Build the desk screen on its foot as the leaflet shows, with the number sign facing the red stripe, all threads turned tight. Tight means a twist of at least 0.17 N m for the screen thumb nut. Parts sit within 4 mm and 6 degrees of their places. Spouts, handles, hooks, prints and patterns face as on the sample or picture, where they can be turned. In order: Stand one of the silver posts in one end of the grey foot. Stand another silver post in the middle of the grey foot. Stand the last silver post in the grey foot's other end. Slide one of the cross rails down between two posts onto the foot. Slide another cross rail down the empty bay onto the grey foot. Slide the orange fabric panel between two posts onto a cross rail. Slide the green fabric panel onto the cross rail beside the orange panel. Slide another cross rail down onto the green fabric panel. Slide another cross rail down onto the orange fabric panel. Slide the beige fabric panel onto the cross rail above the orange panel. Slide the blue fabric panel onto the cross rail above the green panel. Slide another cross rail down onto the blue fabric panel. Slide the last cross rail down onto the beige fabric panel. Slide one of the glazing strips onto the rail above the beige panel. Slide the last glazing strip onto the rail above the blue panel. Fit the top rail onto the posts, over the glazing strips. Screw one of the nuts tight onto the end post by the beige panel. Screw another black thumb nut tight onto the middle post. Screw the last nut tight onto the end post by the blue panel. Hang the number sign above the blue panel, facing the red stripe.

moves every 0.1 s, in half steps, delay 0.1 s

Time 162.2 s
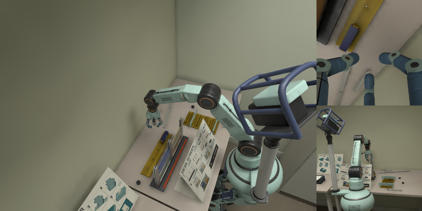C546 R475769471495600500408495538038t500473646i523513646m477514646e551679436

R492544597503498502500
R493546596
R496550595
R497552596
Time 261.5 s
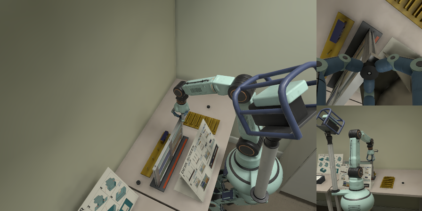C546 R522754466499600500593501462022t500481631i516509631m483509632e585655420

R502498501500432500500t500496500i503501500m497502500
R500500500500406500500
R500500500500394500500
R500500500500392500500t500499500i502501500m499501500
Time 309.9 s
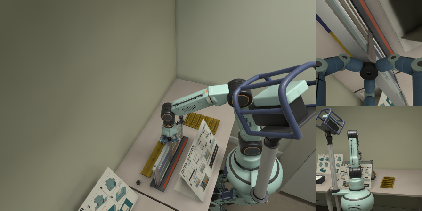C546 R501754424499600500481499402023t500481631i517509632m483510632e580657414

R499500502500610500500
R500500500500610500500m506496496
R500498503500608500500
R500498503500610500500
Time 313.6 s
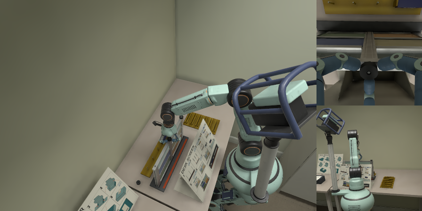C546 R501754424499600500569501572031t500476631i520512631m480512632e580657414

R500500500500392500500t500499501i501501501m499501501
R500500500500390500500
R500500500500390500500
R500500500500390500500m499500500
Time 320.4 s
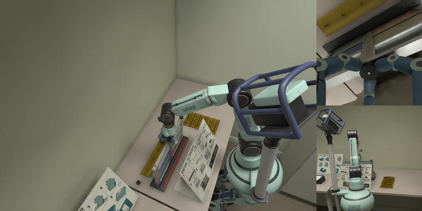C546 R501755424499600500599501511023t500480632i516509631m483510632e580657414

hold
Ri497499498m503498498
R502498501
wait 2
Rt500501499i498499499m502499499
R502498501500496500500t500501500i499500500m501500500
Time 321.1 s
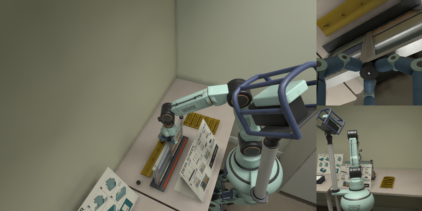C546 R501755424499600500599501511023t500480632i516509631m483510632e580657414

R500498500500482500500t500498500i502501500m498501500
R500498500500462500500t500496500i504502500m496502500
R500498500500432500500
R500500500500406500500
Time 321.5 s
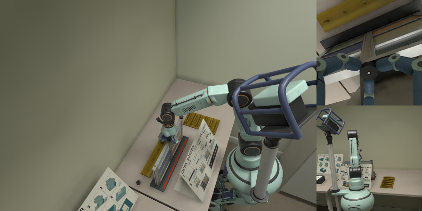C546 R501754424499600500595501532029t500477632i519511632m480511632e580657414

R500500500500394500500i502501500m499501500
R500500500500392500500i501501501
R500500500500392500500i501501501
R500500500500392500500t500500501
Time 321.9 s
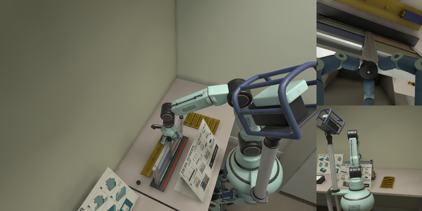C546 R501754424499600500553500585033t500475632i521512632m479512632e580657414

R500500500500390500500
R500500500500390500500
R500500500500392500500
R500500500500392500500
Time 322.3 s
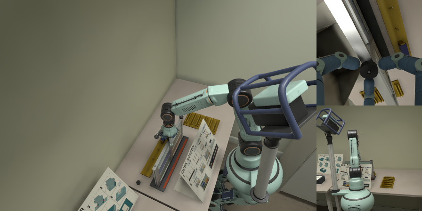C546 R501754424499600500464500593033t500475633i521512632m479512632e580657414

R500500500500392500500
R500500500500390500500
R500500500500390500500
R500500500501390498500
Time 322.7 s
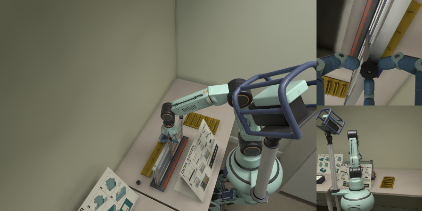C546 R501754424499600500407499538033t500475633i521512632m479512632e580657414

R500500500501392498500
R500500500500392500500
R500500500500392500500
R500500500500392500500
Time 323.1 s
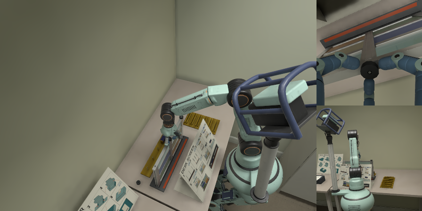C546 R501754424499600500409499458033t500475633i521512632m479512632e580657414

R500500500500392500500
R500500500500392500500
R500500500500392500500
R500500500500392500500
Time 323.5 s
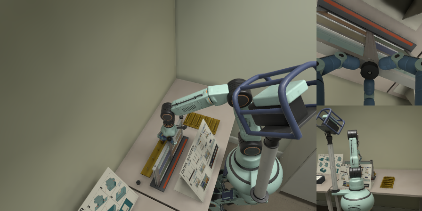C546 R501754424499600500469499405033t500475633i521512632m479512632e580657414

R500500500500392500500
R500500500500390500500
R500500500500390500500
R500500500500400500500
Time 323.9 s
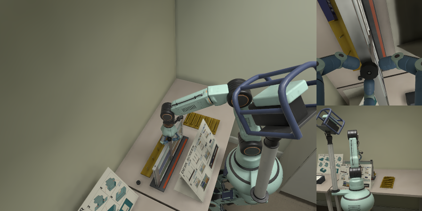C546 R501754424499600499548500412033t500475633i521512632m479512632e580657414

R500500500502438501500
R500500500502478501500
R500500500500496500500
hold
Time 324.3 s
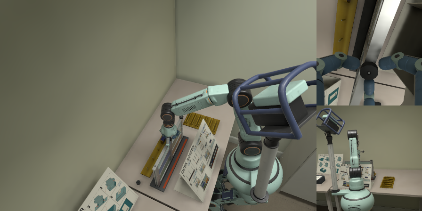C546 R501754424499600500578501437033t500475633i521512632m479512632e580657414

hold
hold
hold
R500500500500502500500t500505500i496498500m504498500
R500500500500506500500
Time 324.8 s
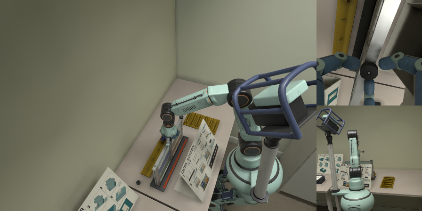C546 R501754424499600500577501436032t500476633i521512633m479512632e580657414

R500500500500520500500t500505500i496498500m504498500
R500500500500538500500t500499500i499500500m501500500
R500500500500568500500t500503497i495497496m505497496
R500500500500594500500t500507495i490494493m511493493
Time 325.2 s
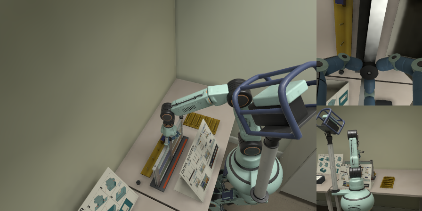C546 R501754424499600500561500421025t500479633i518510633m482511633e580657414

R500500500500604500500t500510494i486492490m514491490
R500498500500608500500
R499498502500608500500
R499498502500610500500
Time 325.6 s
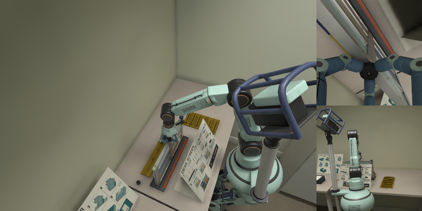C546 R501755424499600500477500403021t500482631i516508631m484510631e580657414

R499498502500608500500i487495492
R499498502500608500500
R499498502500610500500
R499498502499608502500
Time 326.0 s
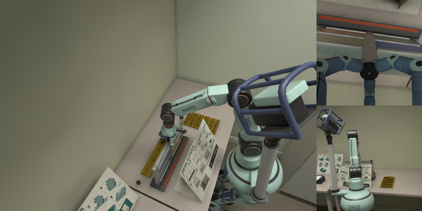C546 R501755424499600500413500450021t500482631i516508631m484510631e580657414

R499498502499608502500
R500498503500608500500
R500498503500608500500
R500498503500610500500
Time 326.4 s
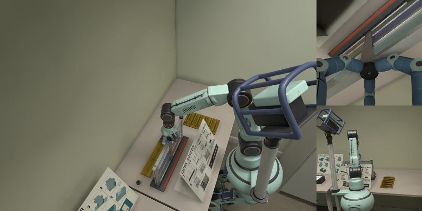C546 R501755424499600500404499528021t500482631i516508631m484510631e580657414

R500498503498610499500
R500498503498608499500
R500498503500608500500
R502498501502608501500
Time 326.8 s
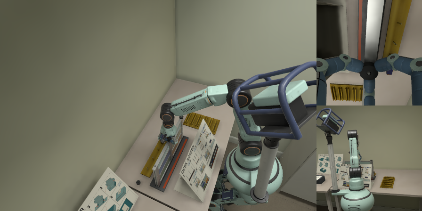C546 R501755424500600500455500589021t500482631i516508631m484510631e579657414

R502498501500610500500
R502498501500608500500
R502498501500610500500
R502496501500610500500
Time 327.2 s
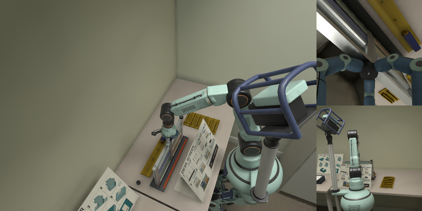C546 R501755424499600500534500594021t500482631i516508631m484510631e579657414

R502496501500610500500
R503498500502608501500
R503498500502608501500
R503496500500602500500
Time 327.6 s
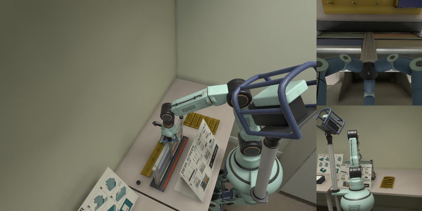C546 R501755424499600500588501548021t500482631i516508631m484510631e580657414

R501496498500562500500
R500498500500522500500i487496491
hold
hold
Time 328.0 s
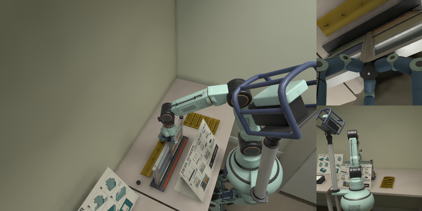C546 R501755424499600500599501511021t500482631i516509631m484510631e580657414

Rt500504498i493498496m507496496
R501496498500496500500t500499500i500499500m501500500
R501496498500482500500t500498500i502501500m498501500
R501498498500462500500t500496500i503502500m497502500
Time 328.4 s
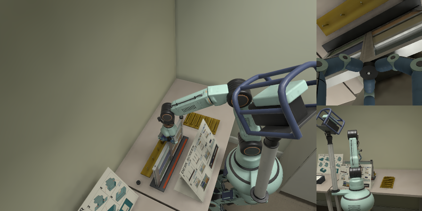C546 R501754424499600500598501517024t500480632i517509632m483510632e580657414

R500500500500432500500i503502499m497502499
R500500500500406500500
R500500500500396500500t500499500
R500500500500392500500t500498501i501501501m499500501
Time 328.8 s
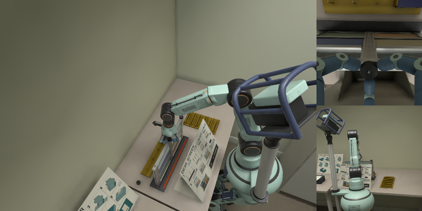C546 R501754424499600500569501572030t500477632i520511631m480512631e580657414

R500500500500394500500i501501501m499500501
R500500500500392500500
R500500500500392500500i501501501
R500500500500392500500
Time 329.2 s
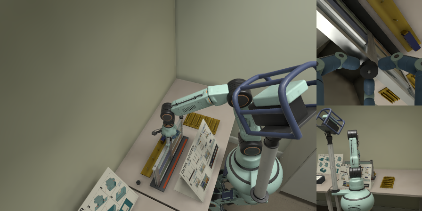C546 R501754424499600500495500600032t500475632i521512632m479512632e580657414

R500500500500392500500
R500500500500394500500
R500500500500394500500
R500500500500392500500
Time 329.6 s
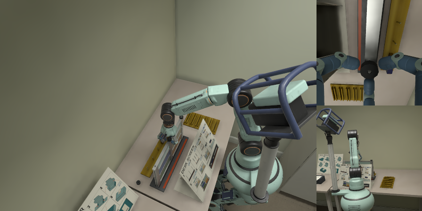C546 R501754424499600500424499565033t500475633i521512632m479512632e580657414

R500500500500392500500
R500500500500392500500
R500500500500392500500
R500500500500394500500
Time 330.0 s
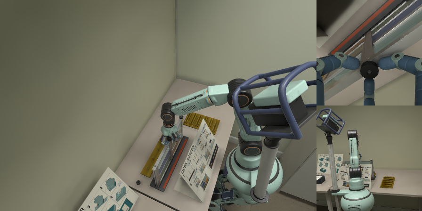C546 R501754424499600500401499490033t500475633i521512632m479512632e580657414

R500500500500392500500
R500500500500392500500
R500500500500392500500
R500500500502392501500
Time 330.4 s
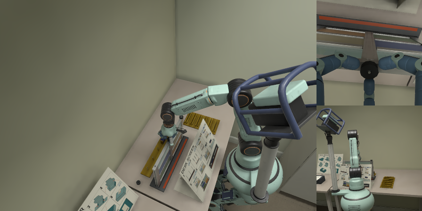C546 R501754424499600499439499421033t500475633i521512632m479512632e580657414

R500500500502394501500
R500500500501394498500
R500500500501392498500
R500500500500390500500
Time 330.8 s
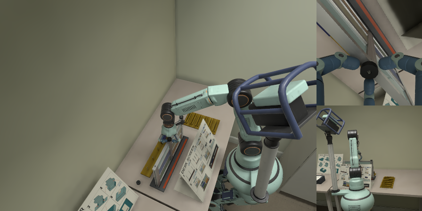C546 R501754424500600500515500401033t500475633i521512632m479512632e580657414

R500500500499392502500
R500500500500400500500
R500500500500436500500
hold
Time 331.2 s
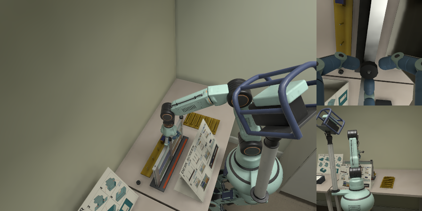C546 R501754424499600500574500432033t500475633i521512632m479512632e580657414

hold
hold
Rt500505500i496498500m504498500
R500500500500506500500
R500500500500520500500t500505500i496498500
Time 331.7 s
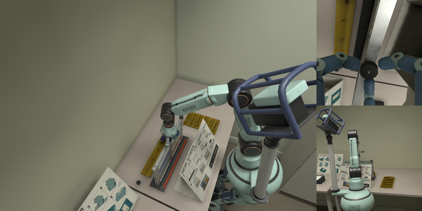C546 R501754424499600499573500432027t500479633i519511633m481511632e580657414

R500500500500538500500t500499500i499500500m500500501
R500500500500566500500t500502498i495497497m505497497
R500500500500588500500t500506496i491495494m509494494
R500500500500598500500
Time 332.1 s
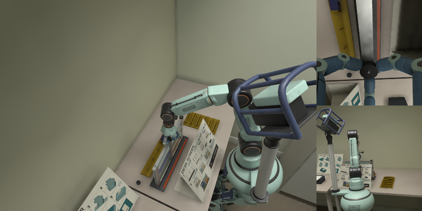C546 R501754424499600500535500406023t500480632i516509631m483510632e580657414

R500500503500602500500i492495495m509494494
R500500503500604500500t500507496i491494494m510493493
R500498503500600500500t500508496i489493493m511492492
R502498501500600500500t500509495i488493492m513491491
